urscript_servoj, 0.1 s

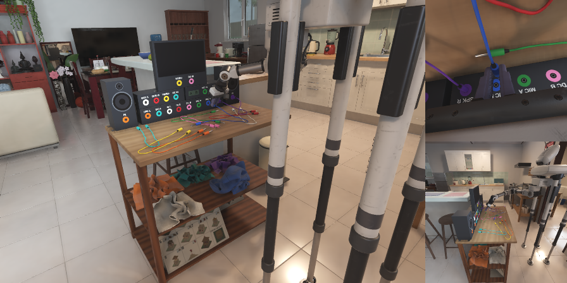R joints 64 87 -101 98 66 -53 39, 859 -131 853, 53 3 -85, -6 100 0, 13. Torso joints 653. Base. Camera -313 671 1209, 77 -51 -39, -57 -82 -5
servoj([1.1176, 1.5236, -1.7592, 1.7060, 1.1446, -0.9300, 0.6871])
rq_move(226)
set_torso([0.653])
set_base([0.000, 0.000, 0.0000])

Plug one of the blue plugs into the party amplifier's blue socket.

servoj([1.0947, 1.5125, -1.7615, 1.6842, 1.1141, -0.9448, 0.7402])
rq_move(255)
set_base([0.000, 0.000, 0.0001])
